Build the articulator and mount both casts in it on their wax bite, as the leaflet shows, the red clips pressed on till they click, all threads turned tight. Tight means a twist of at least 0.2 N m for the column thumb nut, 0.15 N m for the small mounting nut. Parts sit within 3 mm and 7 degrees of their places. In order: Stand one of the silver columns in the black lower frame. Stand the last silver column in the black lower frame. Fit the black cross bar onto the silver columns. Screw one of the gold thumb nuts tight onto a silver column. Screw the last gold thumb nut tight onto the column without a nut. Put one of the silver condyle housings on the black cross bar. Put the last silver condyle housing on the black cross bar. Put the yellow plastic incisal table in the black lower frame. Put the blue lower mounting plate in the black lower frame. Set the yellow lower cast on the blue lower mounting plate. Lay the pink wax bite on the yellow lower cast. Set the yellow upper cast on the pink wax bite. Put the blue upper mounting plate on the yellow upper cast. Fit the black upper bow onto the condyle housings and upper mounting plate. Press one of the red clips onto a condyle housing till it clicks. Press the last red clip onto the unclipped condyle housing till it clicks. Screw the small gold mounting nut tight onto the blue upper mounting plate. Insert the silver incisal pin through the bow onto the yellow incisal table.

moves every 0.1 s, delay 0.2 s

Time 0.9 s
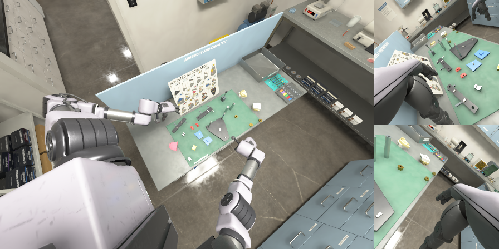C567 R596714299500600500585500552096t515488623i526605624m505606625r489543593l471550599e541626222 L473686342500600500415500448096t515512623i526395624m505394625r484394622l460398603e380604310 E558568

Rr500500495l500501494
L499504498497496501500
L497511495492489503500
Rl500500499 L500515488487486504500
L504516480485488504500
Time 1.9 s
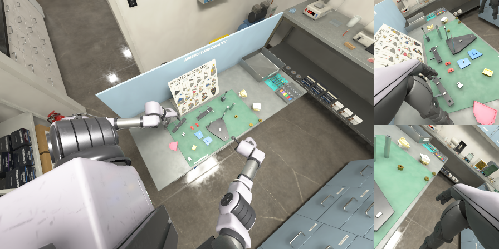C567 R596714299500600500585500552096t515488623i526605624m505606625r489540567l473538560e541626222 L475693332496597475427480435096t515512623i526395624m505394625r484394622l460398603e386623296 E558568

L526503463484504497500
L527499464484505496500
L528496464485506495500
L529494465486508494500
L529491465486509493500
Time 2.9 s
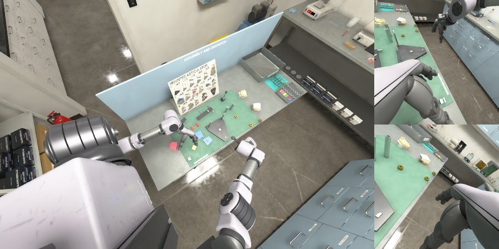C567 R596714299500600500585500552096t515488623i526605624m505606625r489540566l473538559e541626222 L502692293497571430413464467096t515512623i526395624m505394625r484394622l460398603e413646275 E558568

L520483476492509492500
L518483479493508492500
L516484481493507492500
L511488487495505494500
L505495494
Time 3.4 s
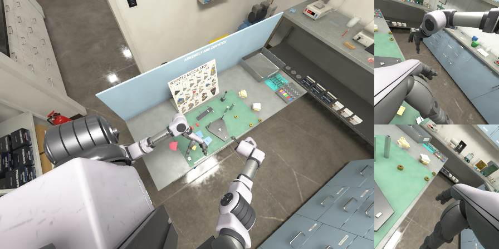C567 R596714299500600500585500552096t515488623i526605624m505606625r489540566l473538559e541626222 L514682277493558419404474489096t515512623i526395624m505394625r484394622l460398603e425650269 E558568

hold
hold
hold
hold
R503501498500500499500
R506501494500501497500
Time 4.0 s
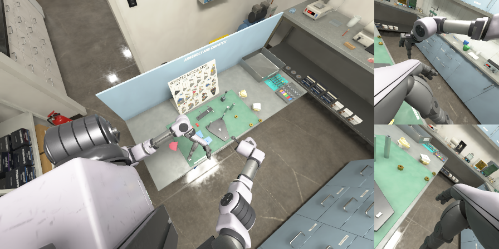C567 R596714299500600500585500552096t515488623i526605624m505606625r489540566l473538559e541626222 L517679274493555417402479495096t515512623i526395624m505394625r484394622l460398603e429651268 E558568

R511502490499502495500
R514503485499502493500
R519502482499503491500
R521503476499503490500
R524501472499504488500
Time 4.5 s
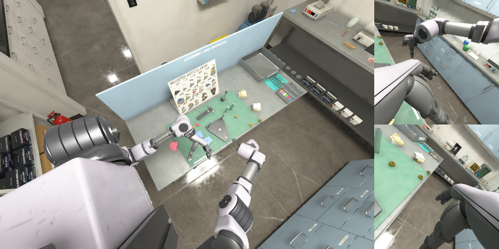C567 R602715294508600499586493550096t515488623i526605624m505606625r489540566l473538559e540628220 L517679274493555417402479494096t515512623i526395624m505394625r484394622l460398603e429651268 E558568

R527499466498504485500
R528496462497504483500
R529493457497504482500
R529488451496504480500
R528482446496504478500
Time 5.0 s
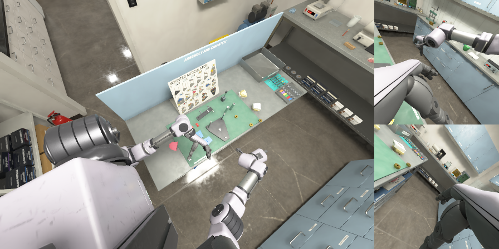C567 R616714277532595494585474545096t515488623i526605624m505606625r489540566l473538559e534637211 L517679274493555417402479494096t515512623i526395624m505394625r484394622l460398603e429651268 E558568

R527475441497503476500
R526468438499501475500
R524460435503497473500
R519456441507492475500
R511458451509486481500
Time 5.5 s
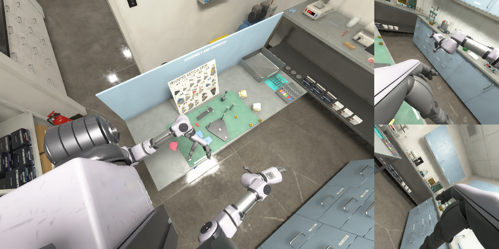C567 R631701248566574489570444543096t515488623i526605624m505606625r489540566l473538559e524647194 L517679274493555417402479494096t515512623i526395624m505394625r484394622l460398603e429651268 E558568

R503466463509482488500
R495474472508479495500
R489481476507478502500e496498454 L500500500500501500500
R486487477504479508500e498496456
R482492477502480513500
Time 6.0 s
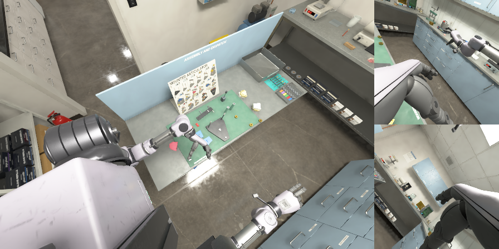C567 R634683228580556521541423549096t515488623i526605624m505606625r489540566l473538559e518651168 L517679274493555417402479495096t515512623i526395624m505394625r484394622l460398603e429651268 E558568

R480497476499483516500
R478500475496486519500
R478502472494489521500
R479503470492493523500
R481503468491498522500
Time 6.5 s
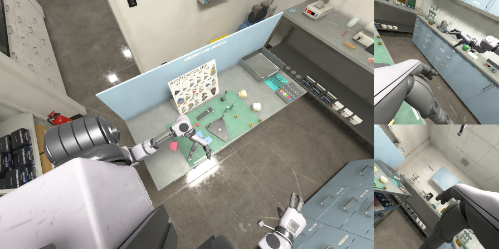C567 R623681216552575541544435562096t515488623i526605624m505606625r489540566l473538559e517648146 L517679274492555417402479495096t515512623i526395624m505394625r484394622l460398603e429651268 E558568

R482502468490502521500
R483501466489504519500
R486498467488506517500
R489497470489509515500 L500500500
R491495471489510513500
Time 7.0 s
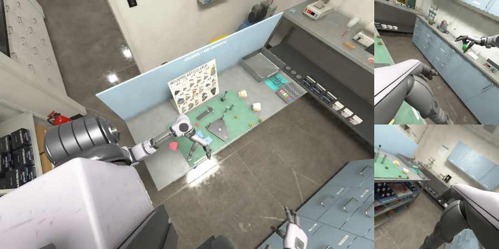C567 R612683198520594527562467571096t515488623i526605624m505606625r489540566l473538559e518639128 L517679274492555417402479495096t515512623i526395624m505394625r484394622l460398603e429651268 E558568

R492495473490510510500
R494493476491510508500
R495493480492510506500
R497493483493509504500
R498495486495508503500
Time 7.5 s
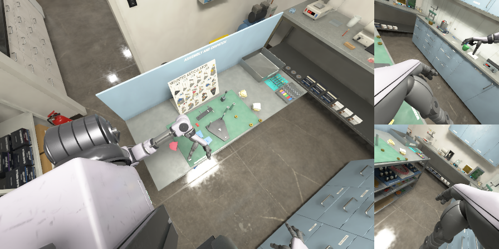C567 R607680184504600508578492562096t515488623i526605624m505606625r489540566l473538559e520631118 L517679274492555417402479495096t515512623i526395624m505394625r484394622l460398603e429651268 E558568

R498496490496506502500
R499496494497504501500
R499498497
hold
hold
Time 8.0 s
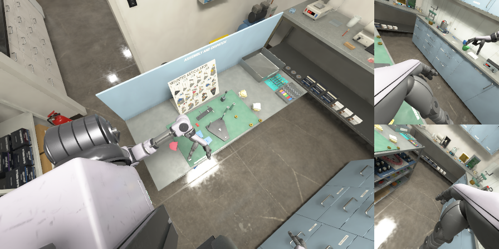C567 R606678178500600500585500553096t515488623i526605624m505606625r489540566l473538559e521627114 L517679274492555417402479495096t515512623i526395624m505394625r484394622l460398603e429651268 E558568

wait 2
B500499504
B500496510
B500493517
B501491522
B501489529
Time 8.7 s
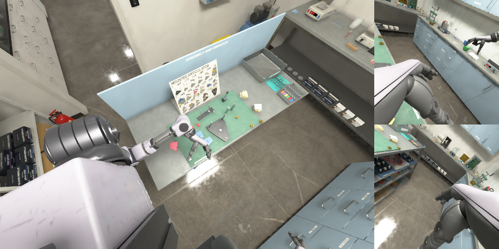C567 R606678178500600500585500553096t515488623i526605624m505606625r489540566l473538559e521627113 L516679274492555417402479495096t515512623i526395624m505394625r484394622l460398603e429651268 E558568

B501487536
B501485542
B502482547
B502480552
B502479557
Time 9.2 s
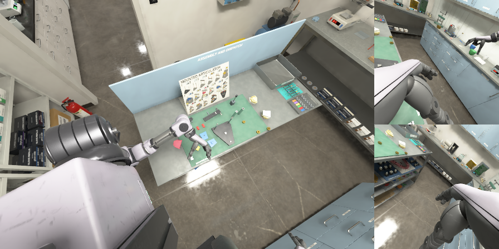C567 R607678179500600500584500554096t515488623i526605624m505606625r489540566l473538559e521627114 L516679274494555417402479494096t515512623i526395624m505394625r484394622l460398603e429651268 E558568

B502477563
B502475568
B503473572
B503472574
B503471576
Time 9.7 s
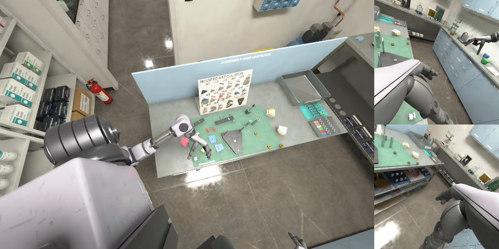C568 R606677185500600500583500556096t515488623i526605624m505606625r489540566l473538559e520626117 L513678277495555417403479492096t515512623i526395624m505394625r484394622l460398603e426650271 E558568

B504470580
B504469583
B504468587
B504468587
B504467590
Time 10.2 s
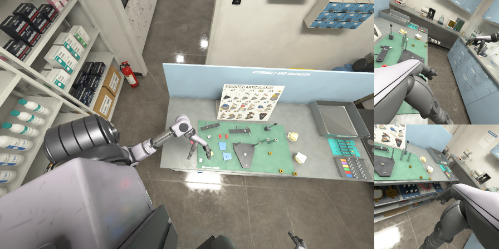C568 R612682181500600500583500556096t515488623i526605624m505606625r489540566l473538559e526632114 L519683274496555417403479491096t515512623i526395624m505394625r484394622l460398603e432656266 E558568

B504467589
B504466590
B504466589
B504467587
B504467588
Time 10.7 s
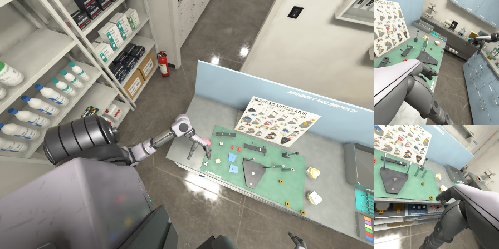C568 R604679175500600500585500553096t515488623i526605624m505606625r489540566l473538559e520628110 L514680270493555417402479494096t515512623i526395624m505394625r484394622l460398603e427652264 E558568

L500500500 B504468588
B504469584
B504470581
B503471577
B503472576
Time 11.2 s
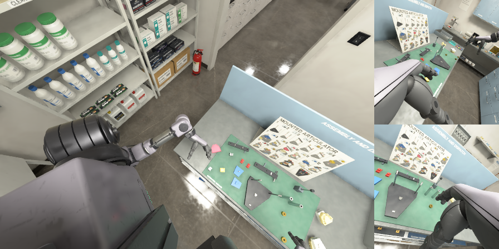C568 R608678175500600500585500553096t515488623i526605624m505606625r489540566l473538559e524627111 L519679271493555417402479494096t515512623i526395624m505394625r484394622l460398603e431651264 E558568

B503473572
B503475568
B502476563
B502478558
B502480553
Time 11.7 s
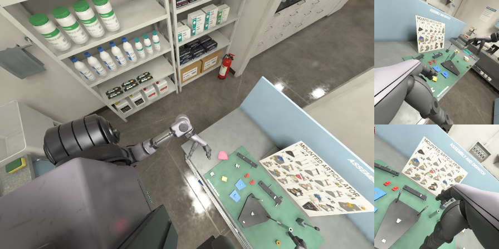C568 R603682178500600500585500553096t515488623i526605624m505606625r489540566l473538559e519631113 L513683273493555417402479494096t515512623i526395624m505394625r484394622l460398603e425655267 E558568

B502483548
B501485542
B501486536
B501488530
B501491524
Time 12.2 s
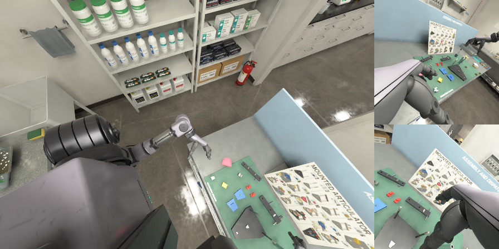C568 R609679179500600500584500555096t515488623i526605624m505606625r489540566l473538559e525628113 L518680273494555417403479493096t515512623i526395624m505394625r484394622l460398603e431652266 E558568

B500494518
B500496512
hold
hold
hold
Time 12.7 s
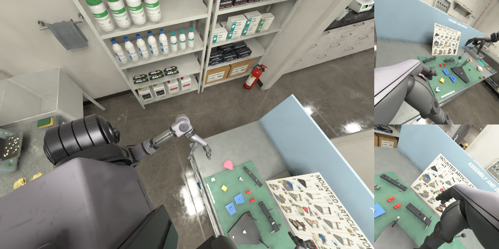C568 R609679178500600500584500554096t515488623i526605624m505606625r489540566l473538559e525628113 L518680273493555417402479494096t515512623i526395624m505394625r484394622l460398603e431652266 E558568

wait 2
E499500
E489500
E469499
E440499
E410499
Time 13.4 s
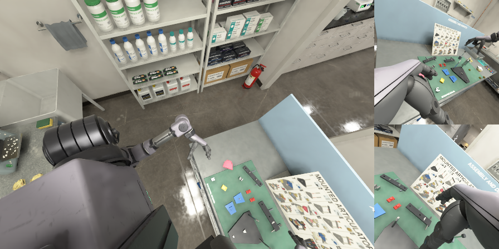C568 R609679178500600500584500554096t515488623i526605624m505606625r489540566l473538559e526628113 L518680273494555417402479494096t515512623i526395624m505394625r484394622l460398603e431652265 E558568

E382498
E358498
E341497
E331497
E327497
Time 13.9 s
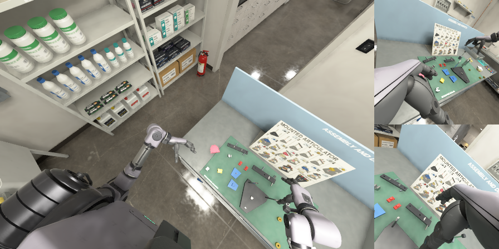C567 R620676236500600500551500586096t515488623i526605624m505606625r489540566l473538559e576626140 L497677279532555423416479450096t515512623i526395624m505394625r484394622l460398603e422650233 E526567

E329497
E340498
E358498
E380498
E409498
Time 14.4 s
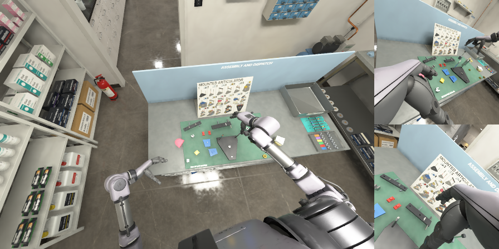C566 R579680327500600500467500594096t515488623i526605624m505606625r489540566l473538559e623629230 L466681261579555474483479404096t515512623i526395624m505394625r484394622l460398603e452654174 E475566

E441499
hold
hold
hold
hold
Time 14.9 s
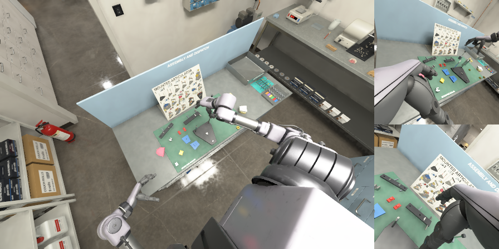C565 R527678355500600500427500569096t515488623i526605624m505606625r489540566l473538559e611627290 L457679245582555514530479407096t515512623i526395624m505394625r484394622l460398603e485651161 E452566

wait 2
R500499500
R500496500t500503501i500497501m500496500
R502494502t500507501i499493501m500493500
R508497507500501500500t500510501i499490501m500490500
R514504512500502500500t500511501i499490500m500489500
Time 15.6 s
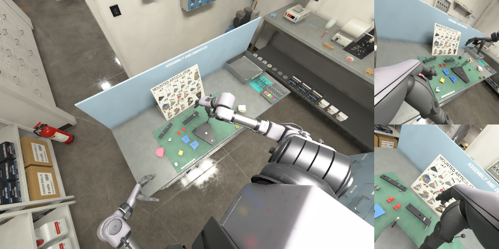C565 R525677356500600500426500568096t515488623i526605625m505606625r489540566l473538559e610626292 L457679244582555515531479407096t515512623i526395624m505394625r484394622l460398603e486651161 E452566

R519514516500504500500t500511500i499490500m500489500
R522521520500505500500t500511500i499490500m500489500
R525527522500506500500t500511500i499489500m500489500
R526529523500507500500t500511500i499490500m500489500
R526531522500508500500t500505500i499494500m500493500
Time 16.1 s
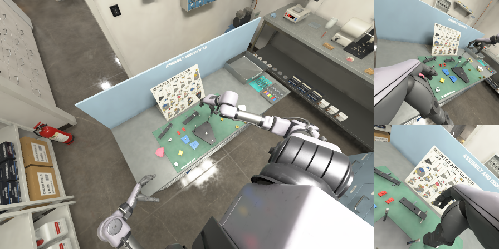C565 R534682363500600500430500572067t515506624i524587626m505588625r489540566l473538559e615620296 L457679244582555515531479407096t515512623i526395624m505394625r484394622l460398603e486651161 E452566

R525532522500508500500t500508499m500496499r500500499l500500499
R524532521501507500500t500499500i500499500m500499500l500499500
R521530518501506500500t500501500i500496500m500497500l500500501
R516527514501504500500t500501500i500498499m500499500l500500501
R511523510500503500500t501516498i499492499m500493499r500500499l500501499
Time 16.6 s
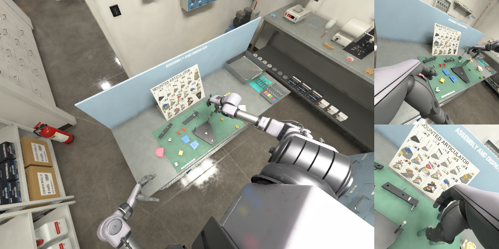C565 R547697374500600500440500580048t515516624i523579626m505579625r489540566l473538559e611625294 L457679244582555515531479407096t515512623i526395624m505394625r484394622l460398603e486651161 E452566

R506517506t500501500i500499500m500499500r500500501l500500499
R503512502t500502500i500498500m500499500r500500501
R501508501t499494501i500502501m500502501r500500501l500500501
R500505500i500501500
R500502500
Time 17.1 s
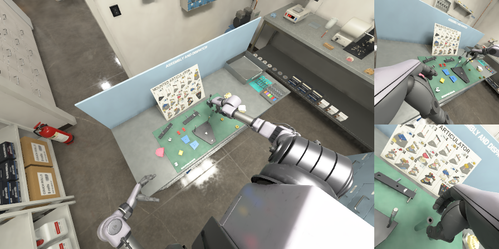C565 R552708378500600500443500582040t515520624i523574625m505575625r489540566l473538559e605630293 L457679244582555515531479407096t515512623i526395624m505394625r484394622l460398603e486651161 E452566

hold
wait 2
R500506500500501500500t500503500i500498500m500498500
R500511500t500506500i500495500m500494500
R499513499t500509500i499492500m500491500
R499512500t500511500i499490500m500489500
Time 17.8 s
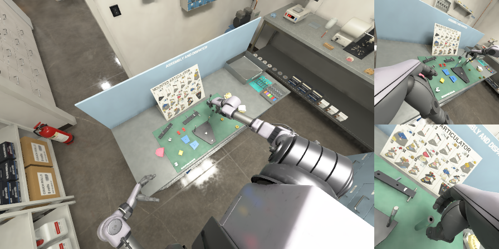C565 R552710378500600500444500583043t515518625i523575625m505576625r489540566l473538560e603632293 L457679244582555515531479407096t515512623i526395624m505394625r484394622l460398603e486651161 E452566

R500509500t500511500i499489500m500489500
R500506500t500506500i499494500m500495500
R500503500t501509498i500495499m500495498r500500499l500500499
R500502500t502520492i499490496m500490495r500500497l500500497
Rt503524491i499488496m500488495
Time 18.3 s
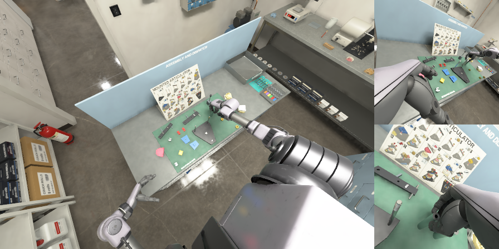C565 R552715378500600500444500583015t515532625i522562626m505562626r489540566l473538560e599634292 L457679244582555515531479407096t515512623i526395624m505394625r484394622l460398603e486651161 E452566

Rt502522491r500500497
Ri499487496r500500497l500500498
Rt502520492i499488496l500500498
Rr500500497l500500498
Rr500500497l500500498
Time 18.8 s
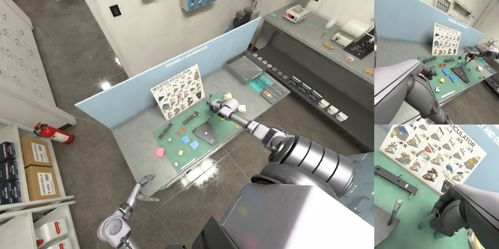C565 R552716378500600500444500583010t515535623i522561625m505560625r489540563l473538557e599635292 L457679244582555515531479407096t515512623i526395624m505394625r484394622l460398603e486651161 E452566

hold
Rr500501497l500501498
hold
R500495500
R500489500r500501499l500501498
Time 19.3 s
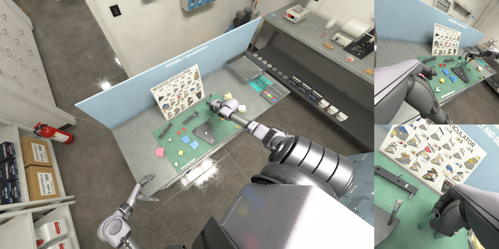C565 R552716378500600500444500583010t515535624i522561625m505560625r489540558l473538554e599635292 L457679244582555515531479407096t515512623i526395624m505394625r484394622l460398603e486651161 E452566

R500480500
R499472499
R495463494t503523490i499486494m500488494r500501499l500501499
R489458489t504526488i499484494m500487493
R480460481t504529486i499483493m500485492
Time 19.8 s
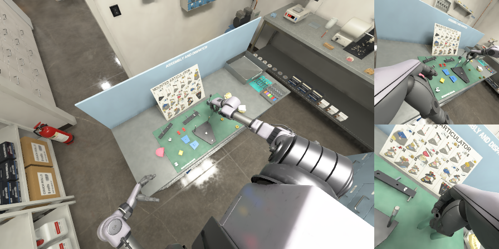C565 R552708378500600500444500583010t515535624i522561625m505560625r488542556l472540551e604631293 L457679244582555515531479407096t515512623i526395624m505394625r484394622l460398603e486651161 E452566

R474464475
R469468469
R468474467
R466478465
R465481465
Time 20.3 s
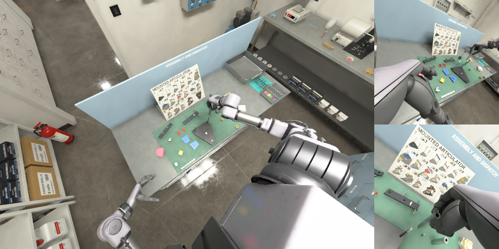C565 R541688368500600500444500583010t515536623i522561625m505559624r488543555l472540551e614623293 L457679244582555515531479407096t515512623i526395624m505394625r484394622l460398603e486651161 E452566

R465483465
R465485465
R470490469
R475494474
R483501483
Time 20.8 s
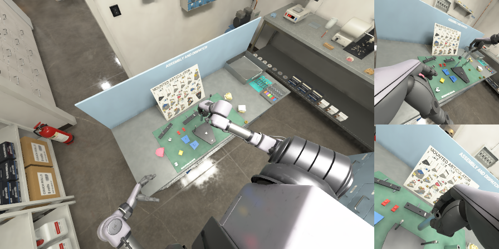C565 R523679350500600500444500583009t514536623i522560625m505560624r488543555l472540551e601639278 L457679244582555515531479407096t515512623i526395624m505394625r484394622l460398603e486651161 E452566

R490507491
R496509496
R499506499
hold
R500501501
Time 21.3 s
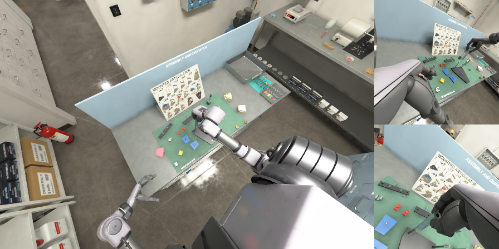C565 R515679341500600500444500583009t514536623i522560625m505560625r488543555l472540551e586648266 L457679244582555515531479407096t515512623i526395624m505394625r484394622l460398603e486651161 E452566

hold
hold
R501500498503500502500
R502501497506500504500t505528487
R502503497505500504500
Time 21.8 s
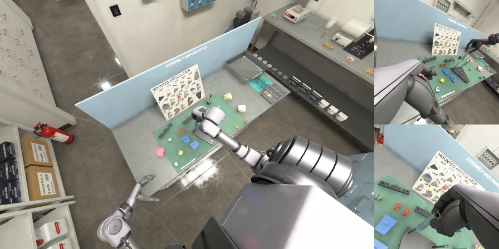C565 R515680342500600500444500583009t514536623i522560625m505560625r488543555l472540551e586648266 L457679244582555515531479407096t515512623i526395624m505394625r484394622l460398603e486651161 E452566

R500504499
R499505501
R500505500
R501505500
R500504500t505527488
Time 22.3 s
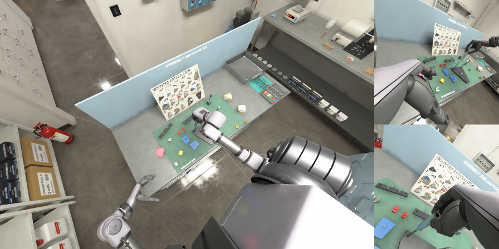C565 R515682341495600506444493583009t514536623i522560625m505560624r488543555l472540551e588647261 L457679244582555515531479407096t515512623i526395624m505394625r484394622l460398603e486651161 E452566

R500503500
hold
hold
hold
R500504500
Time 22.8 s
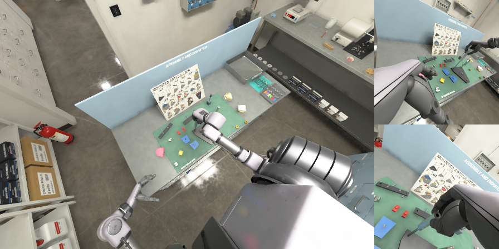C565 R515684341495600506444493583009t515536623i522560625m505560624r488543555l472540551e588647261 L457679244582555515531479407096t515512623i526395624m505394625r484394622l460398603e486651161 E452566

R500509500499500499500
R500518500
R500525500
R500532500
R500535500
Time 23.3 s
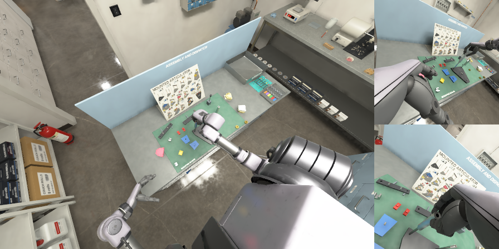C565 R515689341496600505444494583009t515536623i522560625m505560624r488543555l472540551e587648260 L457679244582555515531479407096t515512623i526395624m505394625r484394622l460398603e486651161 E452566

R500534500
R500531500
R500525500
R500521500
R500513500
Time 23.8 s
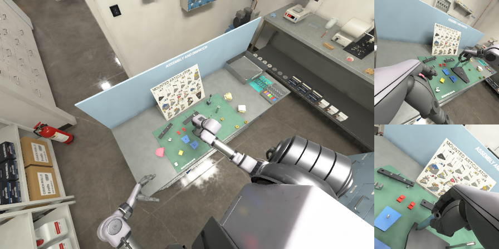C565 R515706341496600505444494583009t515536623i522560625m505560624r488543555l472540551e583649257 L457679244582555515531479407096t515512623i526395624m505394625r484394622l460398603e486651161 E452566

R500508500
R500505500
hold
R500501500
hold
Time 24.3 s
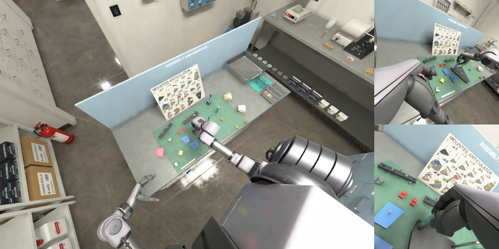C565 R515712341496600505444494583009t515536623i522560625m505560624r488543555l472540551e581650257 L457679244582555515531479407096t515512623i526395624m505394625r484394622l460398603e486651161 E452566

hold
Rt503514495i499491497m500492496
Rt501500500i500499500m500499500
Rt500499500i500501500m500501500
hold
Rt500500499i500501500m500501500
Ri500501500m500501500
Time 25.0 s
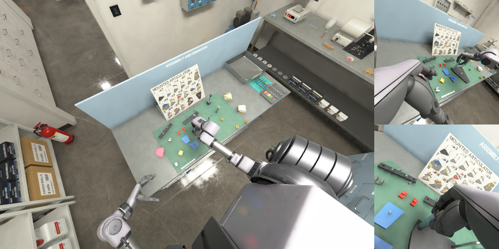C565 R515712341496600505444494583013t515533624i522562625m505561625r488543555l472540551e581650257 L457679244582555515531479407096t515512623i526395624m505394625r484394622l460398603e486651161 E452566

Rt500496500i500505500m500505500r500500501
Rt500491501i501509500m500509500r500498505l500499504
Rt500491501r500497506
Rt500494501i500503500m500504500r500497507l500499504
Rt500498500r500499506l500499504
Rl500499504
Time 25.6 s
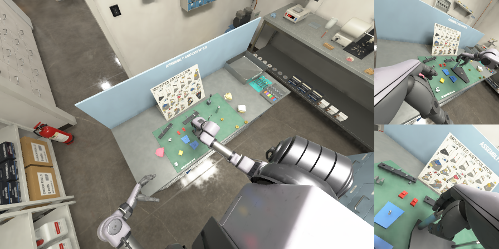C565 R515712341496600505444494583031t515525624i523571625m505570625r489540560l472539554e581650257 L457679244582555515531479407096t515512623i526395624m505394625r484394622l460398603e486651161 E452566

Rl500499504
hold
Rr500500501l500499501
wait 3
R501494500t500495500i500505500m500504500
R501487501t500493500i501506500m500506500
